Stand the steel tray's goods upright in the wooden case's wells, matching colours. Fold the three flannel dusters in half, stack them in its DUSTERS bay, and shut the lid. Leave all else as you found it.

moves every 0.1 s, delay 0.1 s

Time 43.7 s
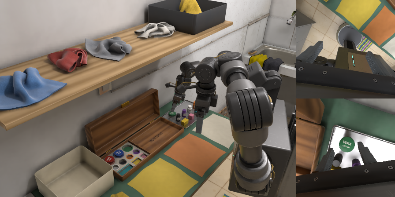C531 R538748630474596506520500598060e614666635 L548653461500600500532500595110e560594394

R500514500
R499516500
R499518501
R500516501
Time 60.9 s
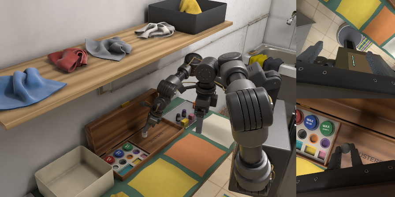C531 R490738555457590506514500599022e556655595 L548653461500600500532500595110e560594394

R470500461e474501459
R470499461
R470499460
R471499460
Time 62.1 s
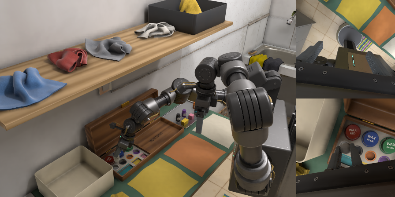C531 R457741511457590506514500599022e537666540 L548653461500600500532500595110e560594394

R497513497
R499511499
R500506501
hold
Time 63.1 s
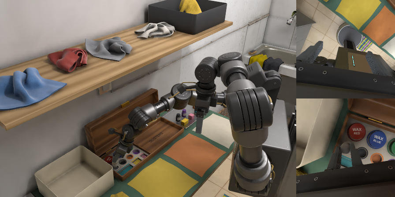C531 R456746510457590506514500599022e536670538 L548653461500600500532500595110e560594394

R500505500e500507503
R500505500e499509501
R500505500e500507502
R500505500
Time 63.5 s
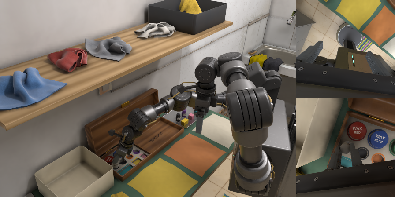C531 R456749510457590506514500599022e536673539 L548653461500600500532500595110e560594394

R500504500
R501504500
R501505500
R500505501
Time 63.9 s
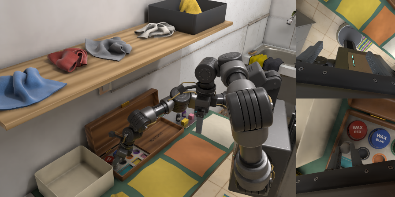C531 R456751510457590506514500599022e536675539 L548653461500600500532500595110e560594394

R500505500
R500505500
R500505500
hold
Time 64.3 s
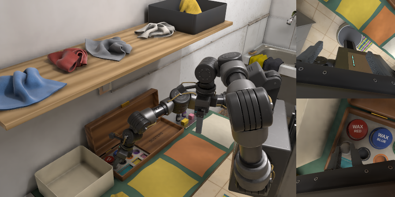C531 R456753510457590506514500599022e536676539 L548653461500600500532500595110e560594394

hold
R500500500
hold
hold
hold
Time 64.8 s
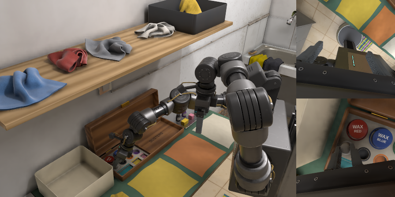C531 R456753510457590506514500599022e536676539 L548653461500600500532500595110e560594394

hold
hold
R500500500500500500510
R500500500500500500506
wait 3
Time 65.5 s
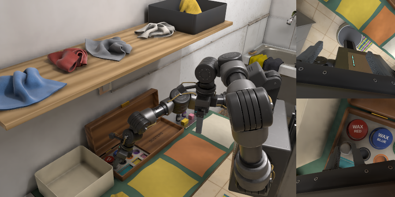C531 R456753510457590506514500599028e536676539 L548653461500600500532500595110e560594394

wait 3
R500494500
R501488500
R502482502
R503481505
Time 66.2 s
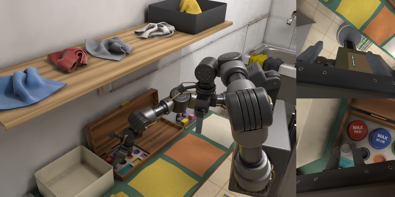C531 R456749510457590506514500599028e536673540 L548653461500600500532500595110e560594394

R506483509
R510489514
R515494522500500499500
R518498529
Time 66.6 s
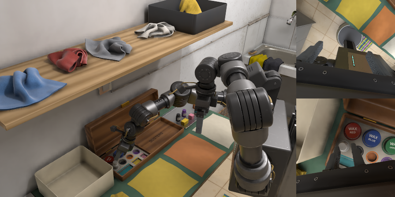C531 R459744514457590506514500599028e536670546 L548653461500600500532500595110e560594394

R523500536500499498500e508493547
R527501539e511493549
R528500541499500498500e514494550
R528500541499500498500
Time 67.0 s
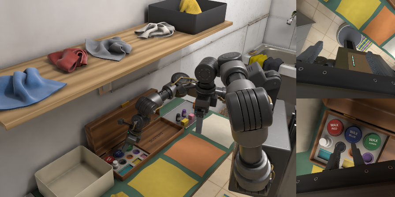C531 R470743530458591506514500599028e541666571 L548653461500600500532500595110e560594394

R528500541500499498500
R529501541500499498500
R529500541500500498500
R530500541500500498500e526495540
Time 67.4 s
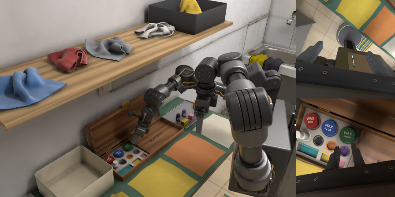C531 R482743548460592505513500599028e550666590 L548653461500600500532500595110e560594394

R530500540500500498500
R531500539499500498511
R532500538499500498500
R533500538500499498500
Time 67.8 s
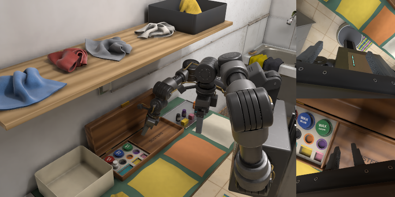C531 R495743565462592505513500599028e563665607 L548653461500600500532500595110e561594394

R533500538500499498500
R533500537500500498500e537499530
R534500536500500498500e538498527
R535500535e541499526
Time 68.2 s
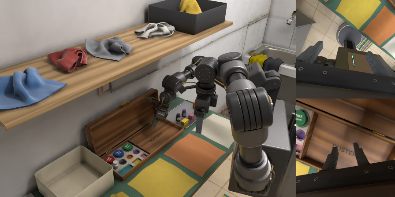C531 R507743580464593504512500599039e574666617 L548653461500600500532500595110e560594394

R536500535500500498500
R536500535500500498500
R536501534500499498500
R536501534500499498500
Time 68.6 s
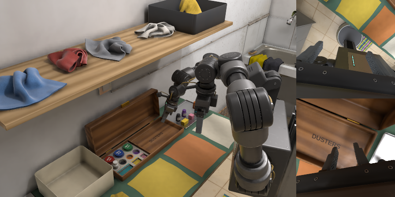C531 R524743597466594504512500599039e597667630 L548653461500600500532500595110e561594394

R535500533500500498500
R534500532
R530500528500500498500
R525501524
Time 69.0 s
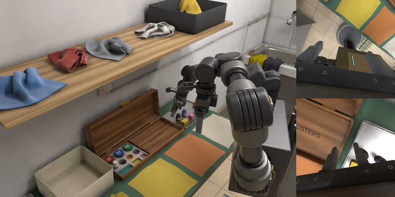C531 R539743611468595504511500599039e616670636 L548653461500600500532500595110e560594394

R519504518
R513506513
R507508507e509501501
R503508503
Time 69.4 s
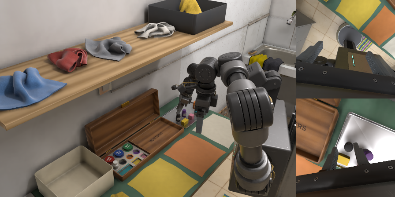C531 R546745618469595504511500599039e623672637 L548653461500600500532500595110e560594394

R501505500
hold
R500500500
hold
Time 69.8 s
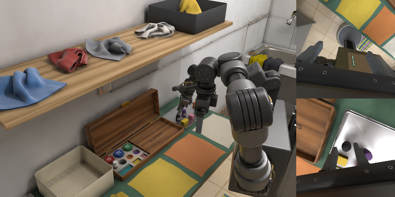C531 R547747618469595504511500599039e624672637 L548653461500600500532500595110e560594394

R500501500
R500503500
R500507500
R500510500
R500512499
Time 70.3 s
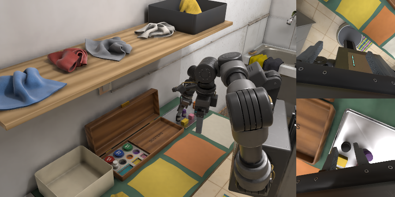C531 R547750618469595504511500599039e623674637 L548653461500600500532500595110e560594394

R500511499
R500508500
R500504500499500500500
hold
